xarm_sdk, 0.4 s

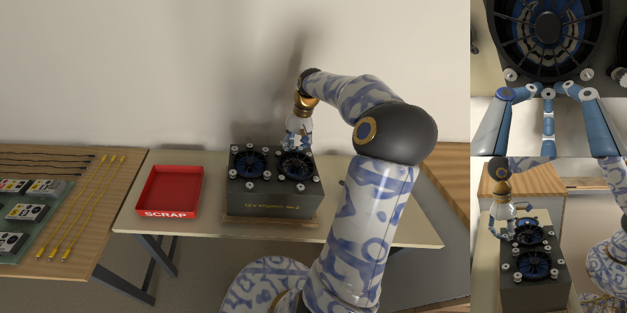R 570 -29 194, 1 0 -100, 50 86 0, 22, tips 0 -19 146, 16 9 147, -17 10 146. Base. Camera 20 155 712, 69 4 -73, 5 -100 0
arm.set_servo_cartesian([570.1, -29.5, 194.0, 179.8, 0.4, 149.8])
arm.set_gripper_position(134)
arm.move_thumb(0.0, -19.3, 146.2)
arm.move_index(16.4, 9.0, 146.6)
arm.move_middle(-16.9, 9.8, 146.4)
base.move(0.0, 0.0, 0.0)

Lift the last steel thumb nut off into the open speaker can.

arm.set_servo_cartesian([570.4, -29.5, 223.2, 179.8, 0.4, 149.8])
arm.set_gripper_position(182)
arm.move_thumb(0.0, -22.9, 146.2)
arm.move_index(20.3, 11.6, 146.7)
arm.move_middle(-20.0, 11.1, 146.4)
base.move(-0.1, 0.0, 0.0)
